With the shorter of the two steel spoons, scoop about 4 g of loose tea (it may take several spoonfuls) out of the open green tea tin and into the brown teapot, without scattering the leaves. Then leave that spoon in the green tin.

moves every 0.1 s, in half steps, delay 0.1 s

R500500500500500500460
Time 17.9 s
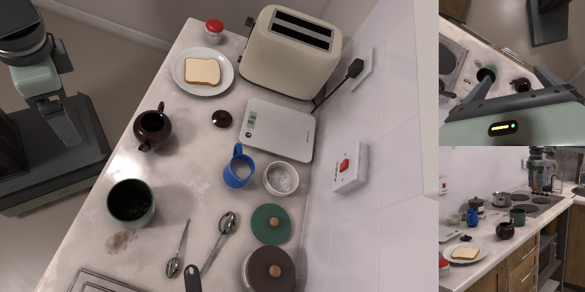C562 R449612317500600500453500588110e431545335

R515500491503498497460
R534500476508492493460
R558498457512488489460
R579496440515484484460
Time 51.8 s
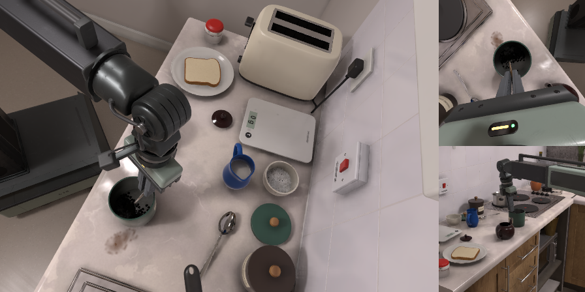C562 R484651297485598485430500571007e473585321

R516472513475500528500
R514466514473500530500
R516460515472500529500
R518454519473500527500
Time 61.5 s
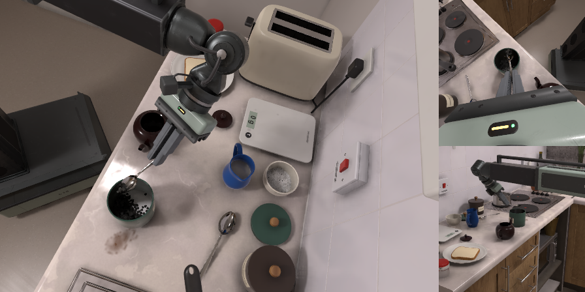C562 R488637310457579456430500571007e494584349

R519502582
R519502582
R519502582
R519500582
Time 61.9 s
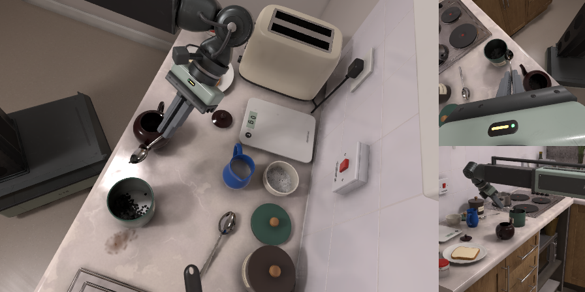C562 R492637327456579457429500571007e497584363

R520500583
R519500582
R519500582
R518500579
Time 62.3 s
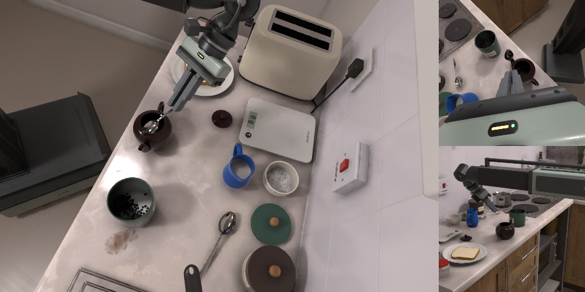C562 R495637342456579456429500571007e500584378

R516500567
R511500550
R506500528
hold
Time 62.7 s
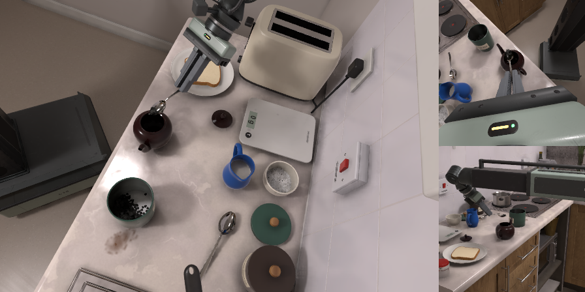C562 R498637357456579457429500571007e503584390

hold
hold
hold
hold
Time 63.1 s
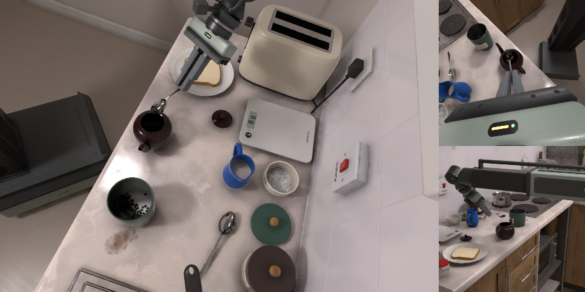C562 R498637358456579457430499571007e503584391

R492524491511500486500
R484546482524500473500
R474550471535502472500
R472542467540502479500
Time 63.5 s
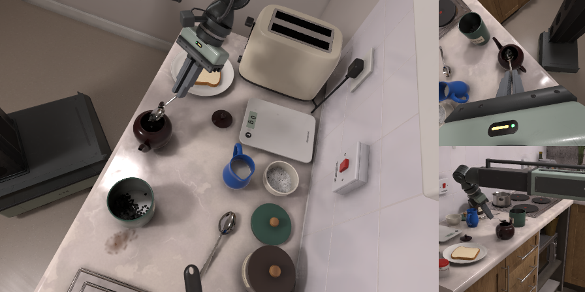C562 R496643355465588466430499571007e497584386

R475532464544504484500
R478522464544504487500
R481512466541504487500
R484506472537506483500
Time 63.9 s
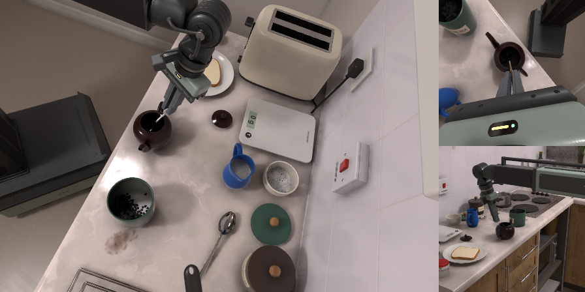C562 R491649348475597497431485570007e486584363

R486502479532508480500
R490500484527508476500
R495496491525508472500
R497490495526508467500
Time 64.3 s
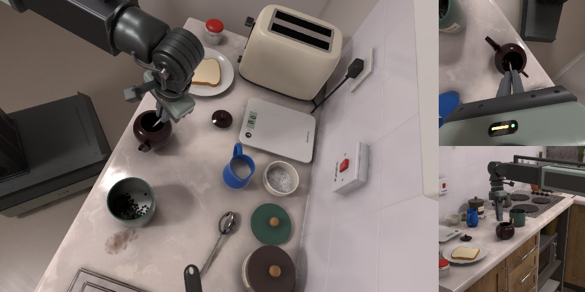C562 R489650343491598520431480570007e475584345

R493482497525508463500
R490476497521508461500
R486468499517506460500
R486464499514504460500
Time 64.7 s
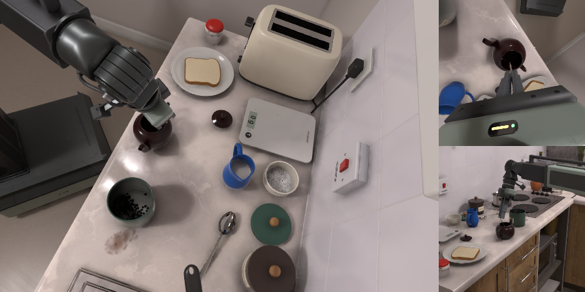C562 R487646343519591536431486571007e458584335

R484462497513504462500
R483460496512502466500
R484462495513500472500
R486462491513500477500
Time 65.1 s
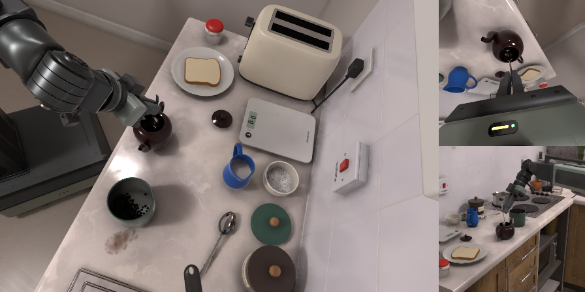C562 R484637342542580543430498571007e439584331

R486462489515500481500
R486460486517500483500
R486456486519500482500
R485454480519500482500
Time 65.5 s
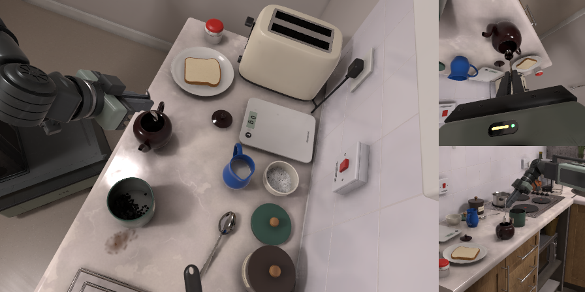C562 R481630339553568551430500571007e430584325

R488468464513500487500
R492486447
R494498421
R492502401
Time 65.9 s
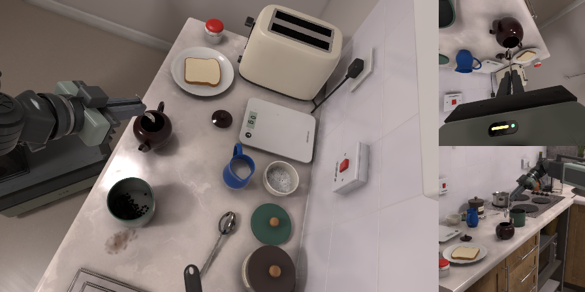C562 R478624331557560556430500571007e425584315

R492502393
R492502393
R493500391
R493500394
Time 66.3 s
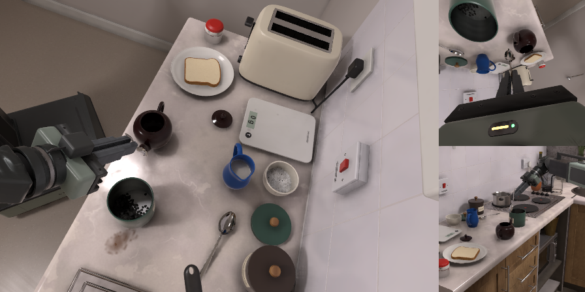C562 R477624308557560556430500571007e426584294

R492500411
R494502434
R499502466
R499500489
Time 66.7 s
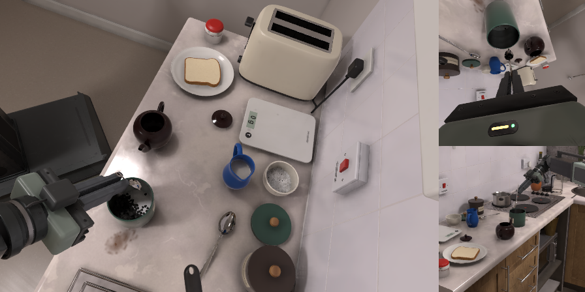C562 R475624292557560556430500571007e426584276

hold
hold
hold
R509532508488498511500
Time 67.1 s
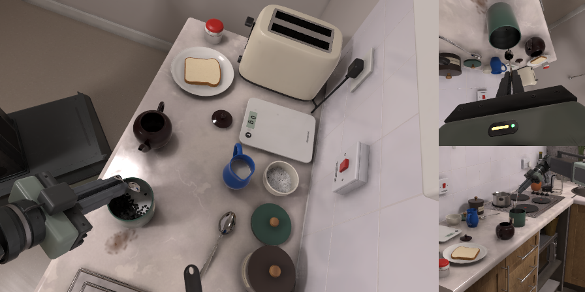C562 R475624290557560556430500571007e425584275

R517564517474498525500
R527582524464500535500
R529580528460500540500
R525570526461500538500
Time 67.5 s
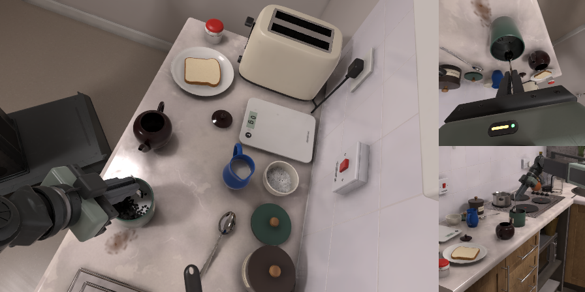C562 R479637294544579544429500571007e434584283

R521556519465500536500
R510544510469500532500
R502532501472500529500
R492520494476500524500
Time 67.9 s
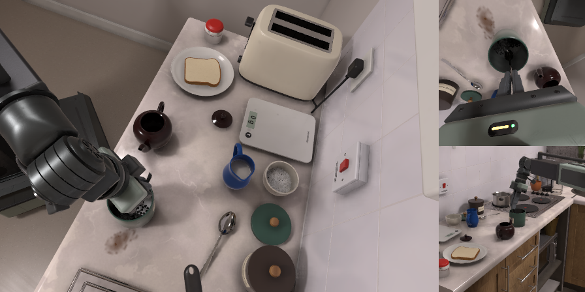C562 R483648298522595522429500571007e450584300

R487514487479500519500
R486510486483500517500
R489506488483500517500
R494504495483500517500
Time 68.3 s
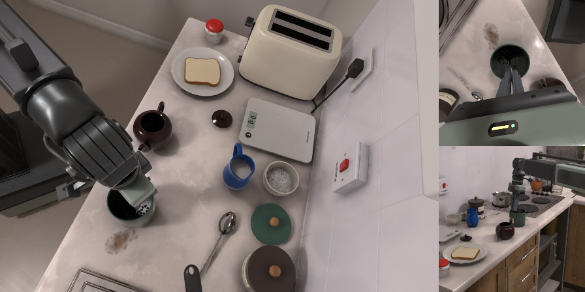C562 R480651295508599508429500571007e457584307

R498502499483500517500
R503500503482500519500
R506496505479500519500
R510492510478500521500
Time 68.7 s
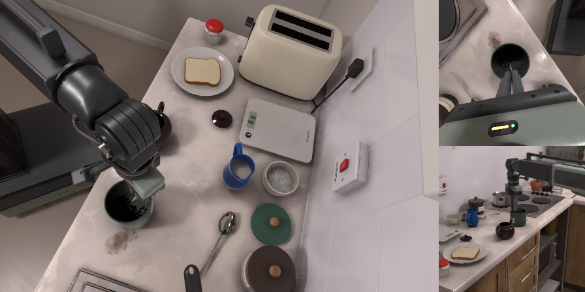C562 R480651295495600495429500571007e464584314

R511488512476500524500
R513482513476500527500
R514474514476500527500
R514466514473500527500
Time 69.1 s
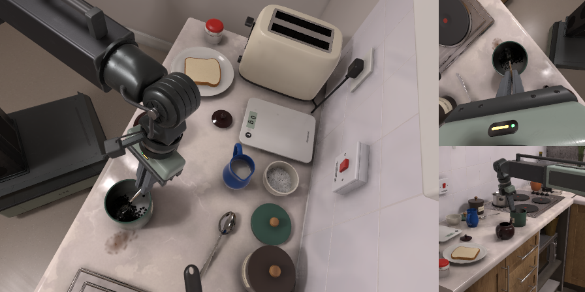C562 R483648297478595478429500571007e475584325

R514462514473500527500
R519458518473500527500
R521456522476500527500
R516468534483500517500
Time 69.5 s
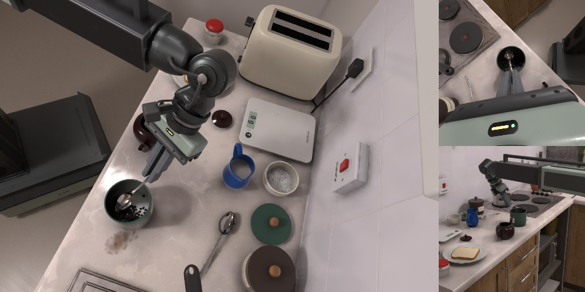C562 R486640301461583461429500571007e489584338

R512488546
R512498561
R515500577
R519500585
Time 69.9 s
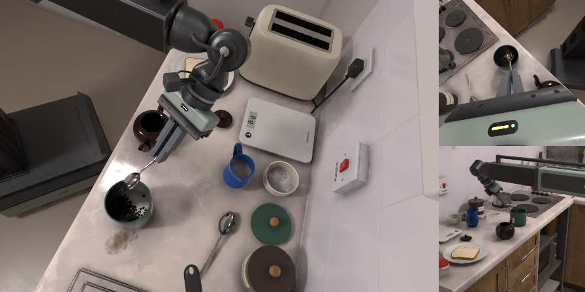C562 R489637312457579456429500571007e495584350

R518500586
R518502586
R518502586
R519500585
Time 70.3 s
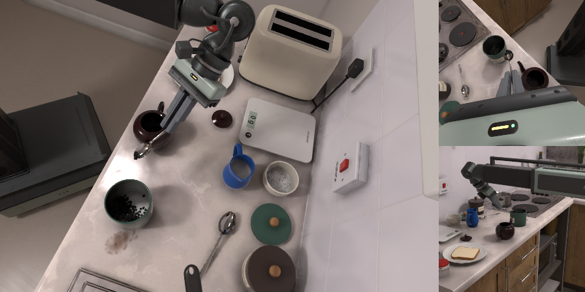C562 R493637330457579456429500571007e498584366

R517500583
R518500586
R517500583
R514500568
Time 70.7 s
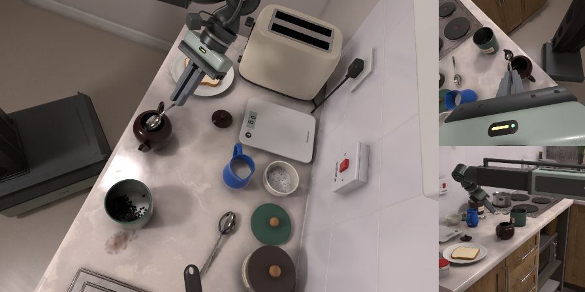C562 R497637349457579456429500571007e501584382

R511502550
R506502528
hold
R500500500
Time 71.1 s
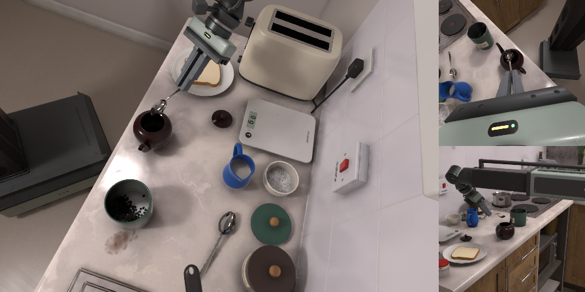C562 R499637358457579457429500571007e503584391

hold
hold
hold
hold
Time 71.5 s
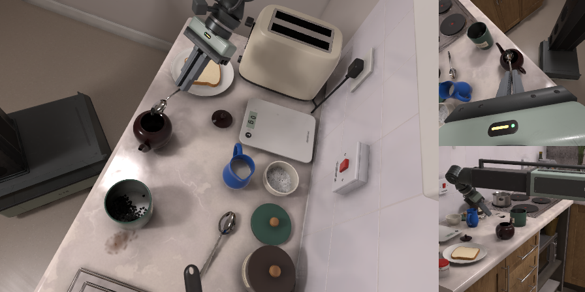C562 R499637357457579457429500571007e503584391

hold
R492522491512500489500
R484542482523500478500
R474548471534502476500
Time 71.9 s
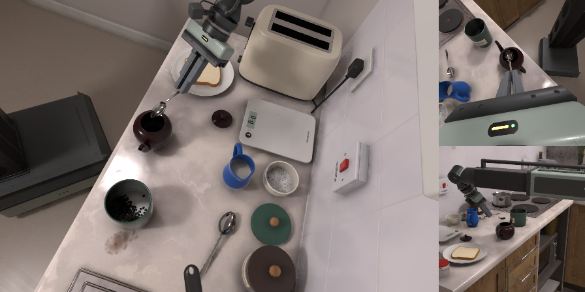C562 R498640356461583461429500571007e501584389

R471544469542502480500
R474534466544504484500
R476522466541504487500
R481514466540504486500
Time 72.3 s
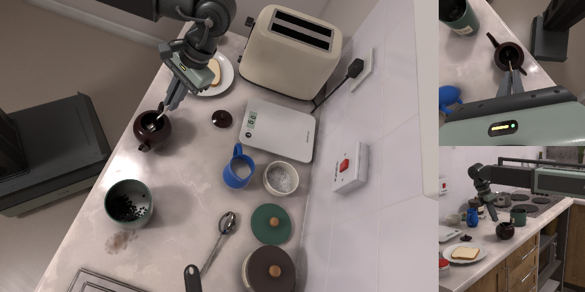C562 R492648349472595489430488571007e488584369

R484508472538506485500
R488504477532508480500
R491502485527508476500
R493496492525508472500
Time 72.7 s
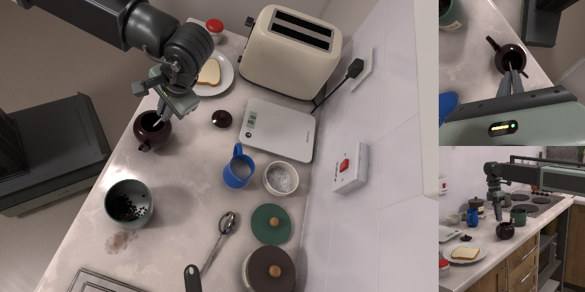C562 R489650344485598515431479570007e479584348

R495490493526508467500
R494482495523508465500
R491476498521508461500
R487470500518506458500
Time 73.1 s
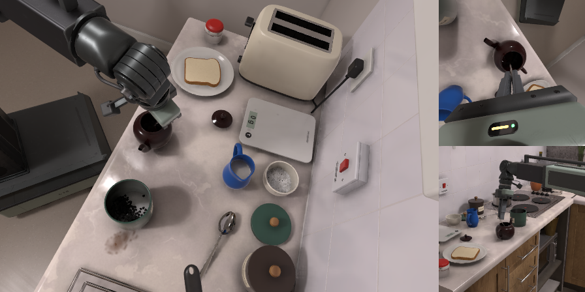C562 R488647343510594532431483570007e463584337

R483466499516504459500
R483464496513502462500
R484462495512502466500
R485462493513502472500
